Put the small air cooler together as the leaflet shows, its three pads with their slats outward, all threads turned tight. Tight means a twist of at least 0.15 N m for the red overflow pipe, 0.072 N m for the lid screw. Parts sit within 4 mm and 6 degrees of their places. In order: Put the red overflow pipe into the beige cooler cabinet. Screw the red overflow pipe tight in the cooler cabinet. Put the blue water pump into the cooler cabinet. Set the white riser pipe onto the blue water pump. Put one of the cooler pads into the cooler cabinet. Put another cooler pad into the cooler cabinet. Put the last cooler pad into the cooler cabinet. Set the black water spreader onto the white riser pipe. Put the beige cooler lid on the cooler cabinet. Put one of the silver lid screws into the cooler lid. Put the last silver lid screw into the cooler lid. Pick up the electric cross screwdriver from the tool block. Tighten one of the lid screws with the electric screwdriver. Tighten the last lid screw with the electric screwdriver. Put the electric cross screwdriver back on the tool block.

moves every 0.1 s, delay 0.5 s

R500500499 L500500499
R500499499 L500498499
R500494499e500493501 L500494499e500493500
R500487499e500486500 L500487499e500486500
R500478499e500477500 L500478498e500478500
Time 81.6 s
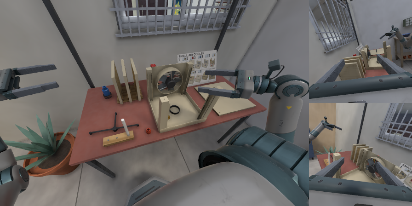C547 R557566355417523550549491586128e629624281 L396556351583507555554512417128e373609261

R501471499e502471502 L500471498e499471501
R501466499e504466504 L501466498e498467502
R501467499e503467504 L501466499e499468502
R500469499e502469502 L500469499e499469501
R500471498e500471501 L500471499e500470501
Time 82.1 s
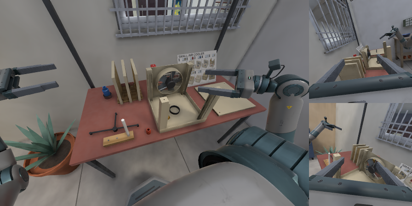C547 R557565355417523550549491586128e629624281 L396556351583507555554512416128e373608261

R500471498e500471500 L500472499e500471500
R500472498e500471500 L500472499e500471500
R500472499e500471500 L500472499e500471500
R500472499e500470501 L500471499e500471500
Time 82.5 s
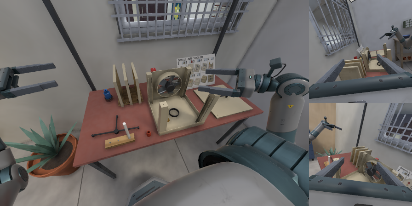C547 R557564355417523550549491586128e630623282 L396554351583507555554512416128e373608262

R500471499e500470501 L500471499e500471500
R500472499e500471500 L500472498e500471500
R500472499e500471500 L500473498e500471500
R500474499e499473498 L500474498e501472499
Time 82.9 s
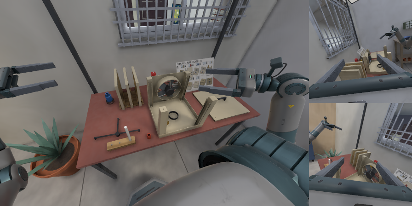C547 R557564355417523550549491586128e630622282 L396554351583507555554512416128e373608262

R500478499e497475496 L500478499e502474498
R500485499e497482496 L501484499e501481499
L501492499
hold
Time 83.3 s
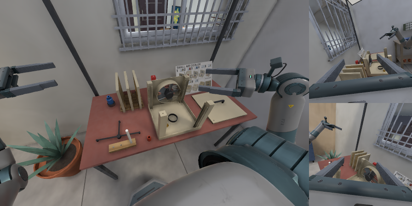C547 R557564355417523550549491586128e630622282 L396554351583507555554512416128e373607262

hold
hold
hold
hold
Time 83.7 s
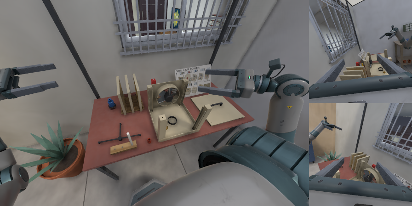C547 R557566355417523550549491586128e629623281 L395556351583507555554512416128e373608261

B500500498
B499501489
B498503476
R501500498 B497506463
B497507452
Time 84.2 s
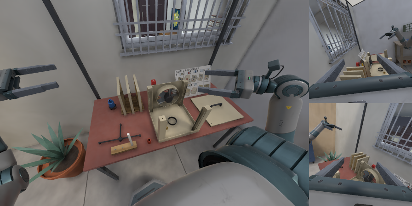C547 R557566355417523550549491586128e629624281 L396556351583507555554512416128e373609261

B496509441
B495510432
B495511426
B495511422
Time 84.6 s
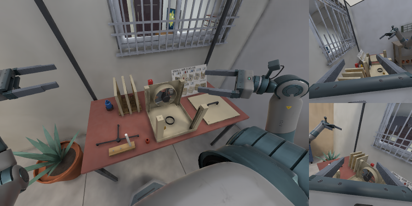C547 R557566355417523550549491586128e628624283 L396556351583507555554512416128e373609259

B495511420
B494511421
B495511425
B495510431
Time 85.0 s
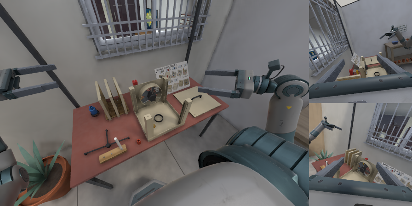C547 R557566355417523550549491586128e627624285 L396556351583507555554512416128e373609258

B496509439
B496507449
B497505461
B498503474
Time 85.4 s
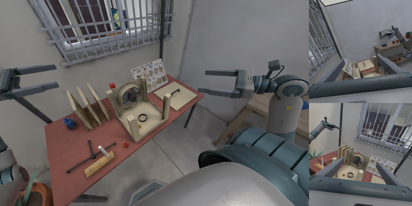C547 R557566355417523550549491586128e627624285 L396556351584507555554512416128e373609258

B499502487
hold
hold
hold
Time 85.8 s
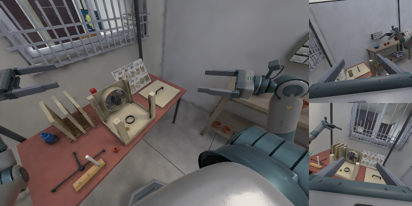C547 R557566355417523550549491586128e628624283 L396556351584507555554512416128e373609260

hold
hold
L500501500500499501500
L499501504501498502500
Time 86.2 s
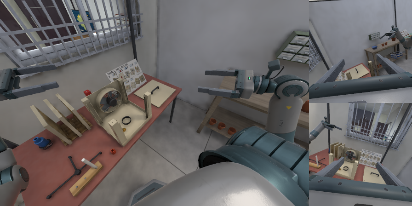C547 R557566355417523550549491586128e629624281 L396556351583507555554512416128e373609261

L499501508501496503500
L498500514502494505500e496495501
L498500519503492508500e494493500
L496500524504490510500e492490499
L494500528505488513500e492489499
L491500532506486515500e491488499
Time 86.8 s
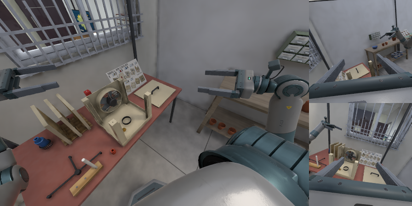C547 R557566355417523550549491586128e629624281 L396556351583508555554512417128e373609261

L489498535508484518500e490487499
L486495537510482520500e489486498
L484492538513481523500e489485498
L481488538515481526500e488483497
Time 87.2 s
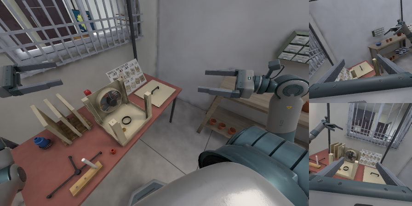C547 R557566355417523550549491586128e629624281 L395556357578512561559519421128e372607261

L480483536518481530500e487482497
L480478534520481533500e486481496
L482471531523482536500e485480495
L486464526526483539500e485479494
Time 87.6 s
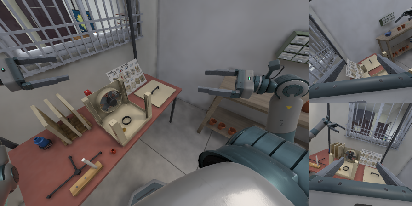C547 R557566355417523550549491586128e629624281 L392556368565519574566535433128e369603261

L492457521528485542500e485477494
L500451514530487545500e485477492
L510448507531490547500e485476492
L521448500532493549500e485476491
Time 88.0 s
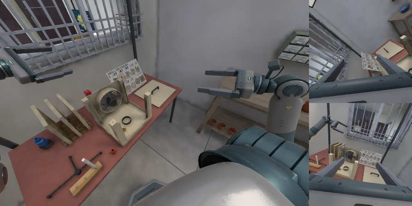C547 R557566355417523550549491586128e629624281 L386551380542521588562565455128e365597261

L529451493532495551500e485475491
L535455488532497551500e485475489
L538463485530498551500e485474488
L542472482529499551500e485473487
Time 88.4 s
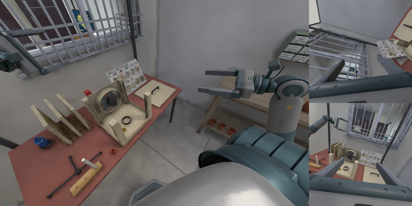C547 R557566355417523550549491586128e629624281 L382539388519507598532594487128e360590259

L545483479527501552500
L548496477525503553500
L551510475523505554500
L552524473521507554500
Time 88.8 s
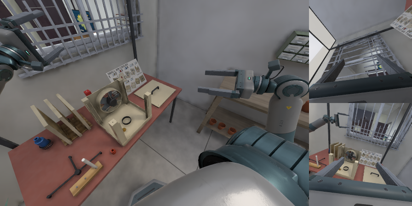C547 R557566355417523550549491586128e629624281 L389523388514482597478595521128e356583256

L555537471519510553500e488472485
L560550467515515551500e490471488
L570560461510521549500e493470494
L582569453504528546500e497467503
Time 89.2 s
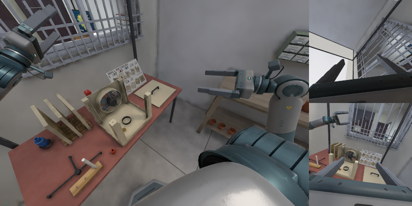C547 R557566355417523550549491586128e629624281 L403516382530465589433559545128e351575252

L591575444496533542500e501462512
L591581435488536540500e507458523
L581585429481535539500e510454527
L562588428477530540500e512453527
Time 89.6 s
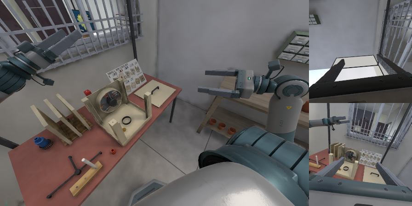C547 R557566355417523550549491586128e629624281 L417523375552469579419509557128e348568248

L539588430476524542500e515453528
L515585435477518543500e516453525
L494578443479513544500e517454523
L477570451481508543500e517457520
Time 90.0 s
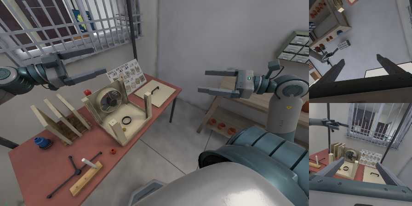C547 R557566355417523550549491586128e629624281 L447547358584504554449470581128e348558250

L465560460484505542500e517457517
L457550467487501540500e517461515
L452540474490499538500e517462513
L451530479493497535500e516467511
